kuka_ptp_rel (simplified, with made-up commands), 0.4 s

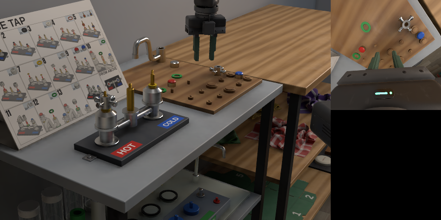R joints -49 43 85 0 52 49, 448 342 100, 0 0 -100, -1 -100 0, 36. Torso joints 476. Base. Camera -925 768 546, 89 -20 -40, -21 -98 1

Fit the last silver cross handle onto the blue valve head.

PTP_REL {A1 9.08, A2 3.87, A3 -1.91, A4 0.44, A5 -1.86, A6 -9.03}
